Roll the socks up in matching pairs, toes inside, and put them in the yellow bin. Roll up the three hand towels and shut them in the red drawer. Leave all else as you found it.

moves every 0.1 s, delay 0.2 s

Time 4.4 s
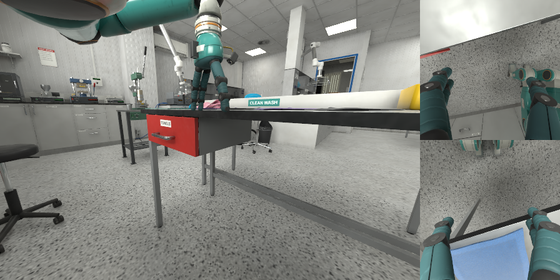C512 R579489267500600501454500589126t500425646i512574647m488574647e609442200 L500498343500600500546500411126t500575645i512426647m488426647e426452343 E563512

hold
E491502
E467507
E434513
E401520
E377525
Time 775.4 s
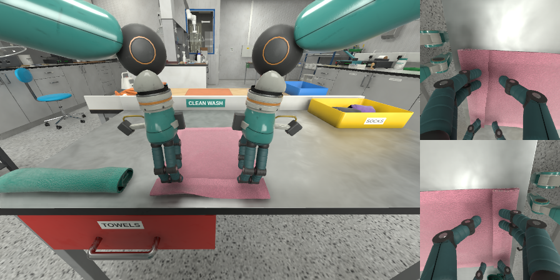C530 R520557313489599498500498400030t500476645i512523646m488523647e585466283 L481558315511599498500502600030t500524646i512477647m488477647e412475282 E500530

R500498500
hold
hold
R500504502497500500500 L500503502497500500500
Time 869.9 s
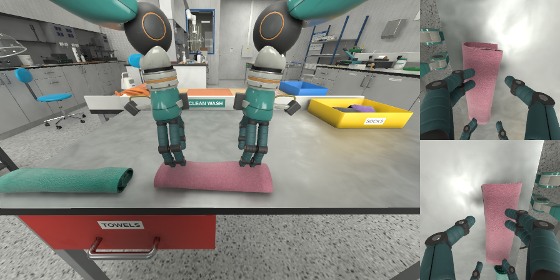C530 R521549320489599499500499400052t500465645i512534646m488534646e579451284 L482549322511599499500501600052t500535645i512466647m488466646e423455285 E500530

R503486497512500499500 L496486496512500500500
R504488496512500499500 L495487495511500500500
R504489497510500500500 L496489496509500500500
R503492497507500501500e501486494 L497493497507500500500
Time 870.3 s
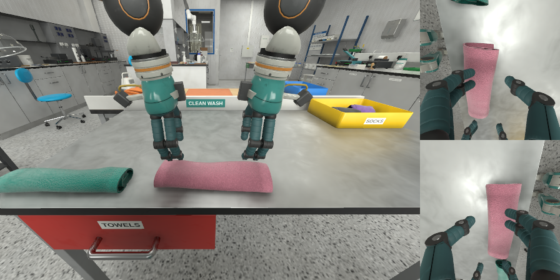C530 R523543319490599513500513401052t500465645i512534646m488534646e581442281 L481543321510599514500486599052t500535645i512466647m488466646e421444282 E500530

hold
L500499500
hold
hold
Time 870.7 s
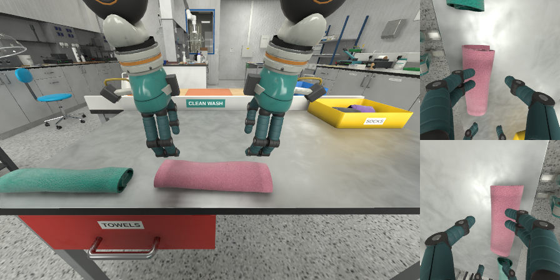C530 R524539318489596524500525403052t500465645i512534646m488534646e581436278 L480540320510596524500476597052t500535645i512466647m488466646e419439280 E500530

B499500500
B492499500
B478498500
B463496500
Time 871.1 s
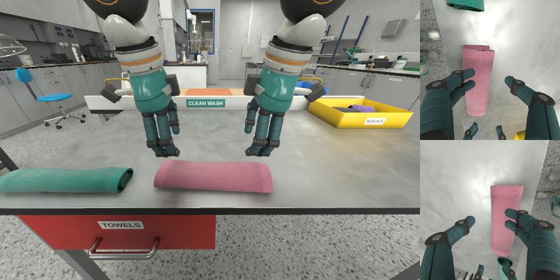C530 R524539318489596524500524403052t500465645i512534646m488534646e581436278 L480540320510597524500476597052t500535645i512466647m488466646e419439280 E500530

B452495501
B445494501
B443494500
B447494500
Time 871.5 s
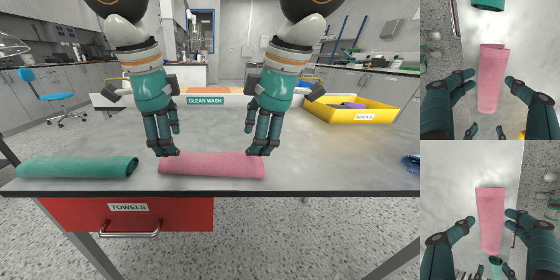C530 R524539318489597524500524403052t500465645i512534646m488534646e582436278 L480540320510597524500476597052t500535645i512466647m488466646e419439279 E500530

B457495501
B470497501
B484498500
hold
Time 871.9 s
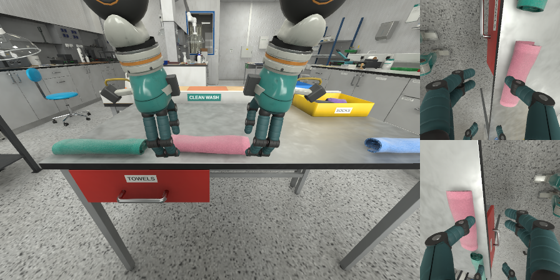C530 R524539318489596524500524403052t500465645i512534646m488534646e581436279 L480539320510596524500476597052t500535645i512466647m488466646e419439281 E500530

hold
hold
hold
hold
